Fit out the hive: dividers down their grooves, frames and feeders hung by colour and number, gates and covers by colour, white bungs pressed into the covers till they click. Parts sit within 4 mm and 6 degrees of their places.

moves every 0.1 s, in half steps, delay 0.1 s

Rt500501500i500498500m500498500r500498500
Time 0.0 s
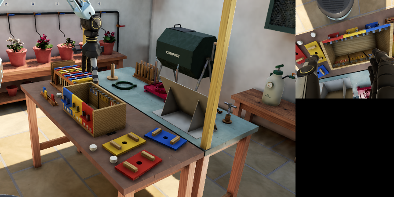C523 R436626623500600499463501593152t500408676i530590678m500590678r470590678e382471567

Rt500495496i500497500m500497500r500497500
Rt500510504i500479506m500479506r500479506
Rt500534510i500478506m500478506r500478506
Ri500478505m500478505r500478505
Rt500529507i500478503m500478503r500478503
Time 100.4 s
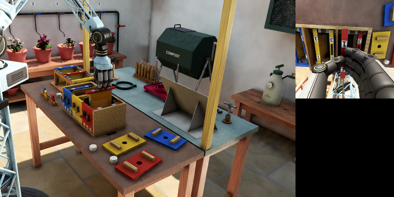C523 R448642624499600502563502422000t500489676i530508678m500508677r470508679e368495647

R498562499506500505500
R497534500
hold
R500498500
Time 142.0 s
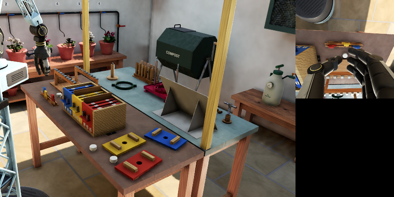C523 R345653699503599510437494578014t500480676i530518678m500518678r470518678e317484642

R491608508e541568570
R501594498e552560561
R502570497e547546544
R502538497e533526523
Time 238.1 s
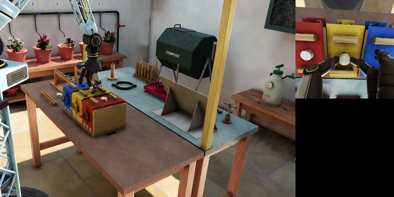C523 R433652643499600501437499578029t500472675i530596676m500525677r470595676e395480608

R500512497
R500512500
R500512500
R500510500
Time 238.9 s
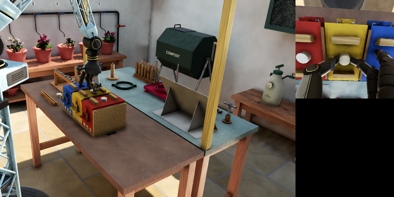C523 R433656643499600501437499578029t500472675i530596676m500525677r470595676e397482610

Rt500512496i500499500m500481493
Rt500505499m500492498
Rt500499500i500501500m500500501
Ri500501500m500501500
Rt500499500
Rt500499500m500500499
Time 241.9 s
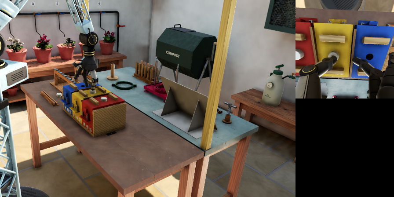C523 R427653650501600499438502578046t500465675i530625656m500533678r470625657e388480617

Rt500499502
hold
hold
R499500502t500497503m500501500
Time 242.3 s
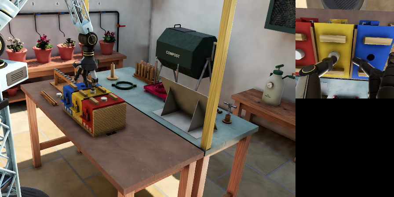C523 R427653650503600497438504578045t500465674i530625657m500533678r470625657e387481619

R493478505
R477466520506500505500t500497502
R455464541506500502500t500500499
R435478563t500501499
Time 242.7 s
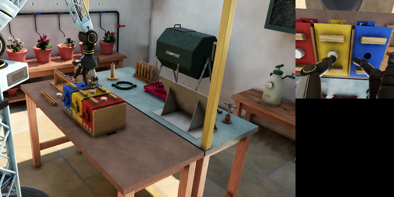C523 R426651651501600498437502578049t500462677i530625657m500534678r470624657e385478616

R425492573503500500500
R420500577
R418500578503500500500
R418500578
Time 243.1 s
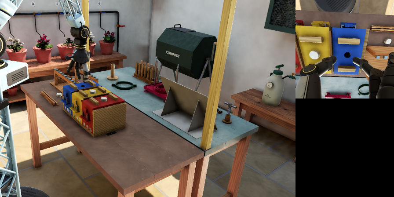C523 R411647666502600501438500578048t500463676i530625657m500534678r470624657e376477622

R420500577503498500500
R420502577504500498500
R420500577
R420500577503500500500
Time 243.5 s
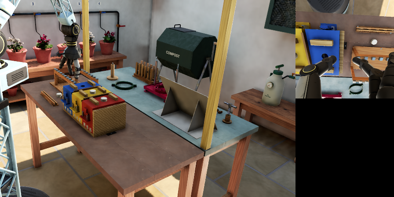C523 R396647681502600502437500578048t500463676i530625657m500534678r470624657e365478630

R420500577503498500500
R420500577
R420502580504500498500
R421506578
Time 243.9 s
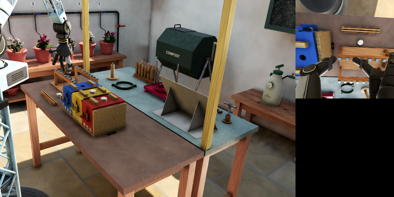C523 R378647699503600503437499578048t500463676i530625657m500534678r470624657e354481638

R423518572
R440548557503500500500
R459580539
R480602520
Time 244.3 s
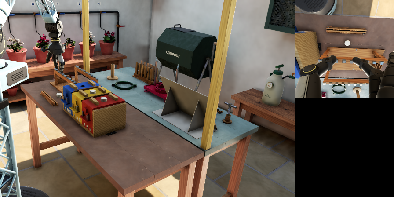C523 R364649713504600505437499578048t500463676i530625657m500534678r470625657e344488647

R495610506
R502612497e504576556
R502608497e505576552
R501590498
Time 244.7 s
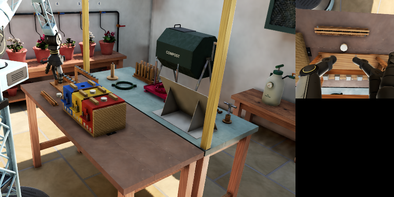C523 R360673717504600505438499578048t500463676i530625657m500534678r470625657e343503660

R501566498
R502534497
R501512498
hold
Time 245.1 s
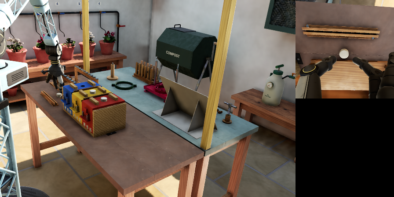C523 R360688717504600505437499578048t500463676i530625657m500534678r470624657e345514667

hold
R500512500
R500526500
R500532500
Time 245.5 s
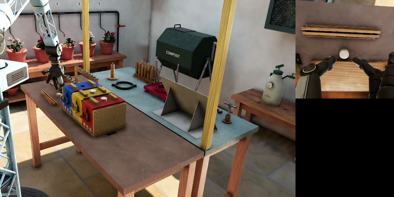C523 R360688717504600506437498578048t500463676i530625657m500534678r470625657e345515667

R500530500
R501526498
R500522500
R500512500
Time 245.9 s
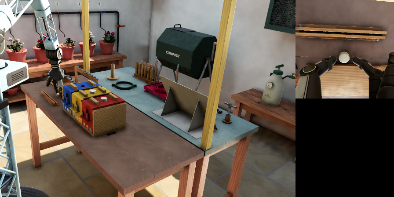C523 R360694717504600506437498578048t500463676i530625657m500534678r470624657e346520670

hold
R500498500
hold
Rt500502499m500499500
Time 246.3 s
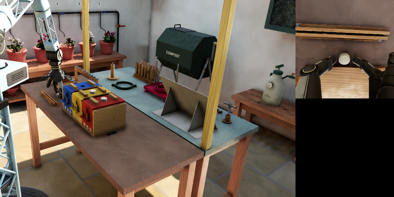C523 R361696717504600506437498578048t500463676i530625657m500534678r470624657e346521670

Rt500506499m500495500
Rt500505500m500492500
Rt500504500m500496500
Rt500504500m500496500
Rt500505500m500496500
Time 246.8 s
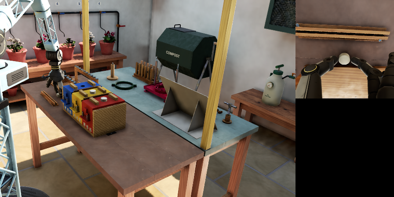C523 R360696717504600506437498578039t500467676i530625657m500529678r470624657e346521670

hold
Rt500502500
Rt500507498i500495504m500489496r500496503
Rt500512496i500493506m500480493r500493506
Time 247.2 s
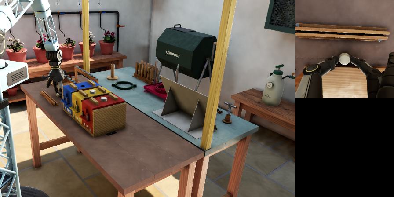C523 R360696717504600506437498578032t500471676i530625657m500526678r470624657e346521670

Rt500514495i500493506m500478492r500493506
R500494500t500515495i500492506m500478492r500492506
R500484500i500492506r500492506
R500462500i500492506r500492506
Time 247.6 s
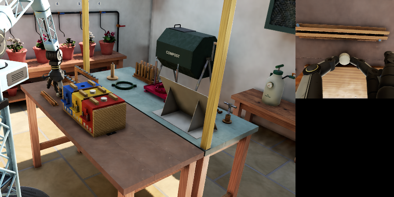C523 R360696717504600506437498578029t500472675i530617663m500524677r470617664e346521670

R500442500i500492505r500492505
R500414500i500492505r500492505
R501394498i500492505r500493504
R500382500i500492505r500493504
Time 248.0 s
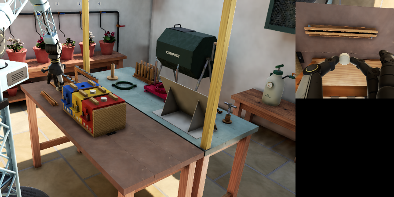C523 R360682717504600506437498578029t500472675i530606671m500524677r470606671e345512665

R500382500
R502384501i500497501r500495502
R509388495498500499500
R530406475i500499500r500497501e503436438
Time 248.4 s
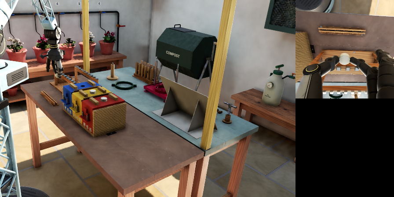C523 R360657717504600506437498578029t500472675i530599675m500524677r470598675e343494653

R554430454i500497501r500497501e520444442
R575464434e541460451
R585486424i500496501r500498501e553472458
R587500421e557480463
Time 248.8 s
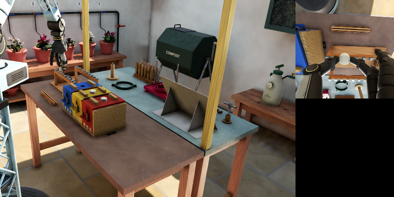C523 R370645708505600506437498578029t500472675i530597675m500524677r470596676e347482640

R587500421e558482464
R589500419e560484463
R589500419e559486460
R587500421e558488459
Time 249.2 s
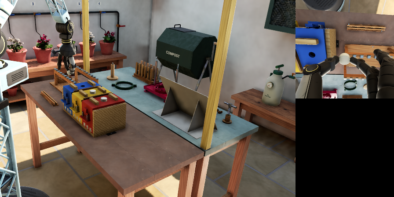C523 R390645689505600506437498578029t500472675i530594676m500524677r470595676e359478632

R586500423e556490460
R584502426e555494462
R576508432e552498467
R553524452e544512489
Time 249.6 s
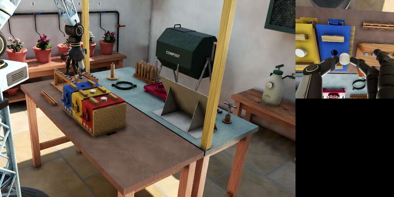C523 R407645673504600506437498578029t500472675i530594676m500524677r470595676e371476623

R528538474e535522510
R510530490e519518515
R502512497e504508508
R498500499500500500500e498500503
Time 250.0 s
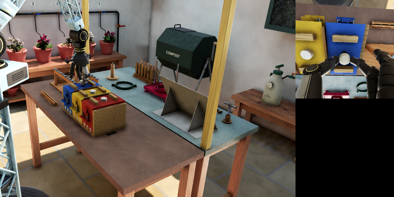C523 R413651668504600506437498578029t500472675i530594676m500524677r470595676e379479622

R498500499e499500502
Re499500502
hold
hold
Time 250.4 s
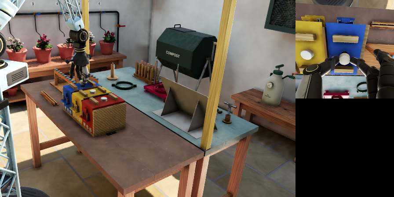C523 R413651668504600506437498578029t500472675i530594676m500524677r470595676e379479623

R499504502
R499510502
R500512500
R500512500
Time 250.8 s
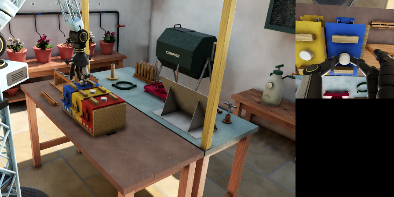C523 R413652668504600506437498578029t500472675i530594676m500524677r470595676e379480623

R500512500
R498512499
R500510500
R500508500
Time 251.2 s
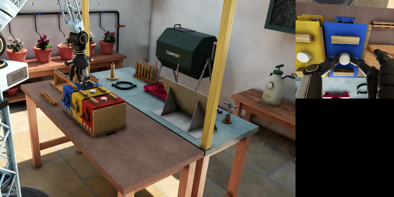C523 R413655668504600505437498578029t500472675i530594676m500524677r470595676e380481625

hold
hold
hold
Rt500508498m500488497
Rt500501500m500499500
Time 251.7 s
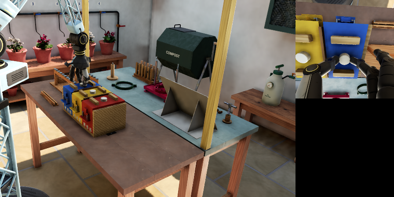C523 R413656668504600506437498578029t500472675i530594676m500524677r470595676e381482626

Rt500499500m500501500
hold
Rt500499499m500500499
Rt500499500
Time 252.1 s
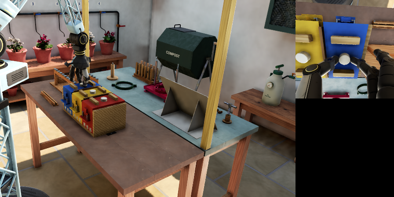C523 R413656668504600506437498578033t500470676i530594676m500527678r470595676e381482626

Rt500495500i500504498m500505500r500504498
Rt500493500i500514493m500508500r500516492
Rt500494500i500522488m500506500r500517491
Rt500498500i500520488m500503500r500516490
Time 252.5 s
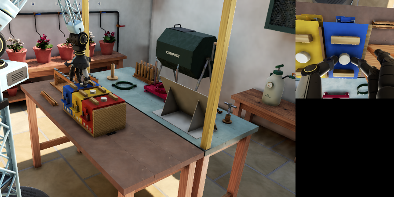C523 R413656668504600506437498578038t500468675i530596675m500529677r470597675e381482626

R500494500i500514490m500501501r500513491
R500480500i500510492r500512490
R499470502r500509493
R492470507499500502500
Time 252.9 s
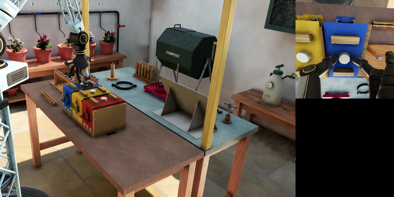C523 R413654668504600506437498578046t500464675i530620661m500534678r470619662e380481625

R486480517495500503500i500502498
R479490530493500505500r500501499
R477500533492500504500
R478508528495500503500
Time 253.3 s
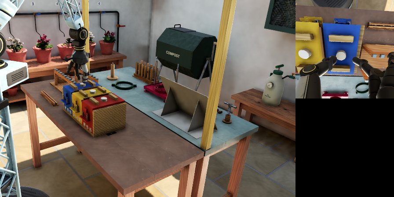C523 R410650671502600503437499578046t500464675i530624657m500534678r470624657e377479624

R484508520496500502500
R493504509
hold
R500500500
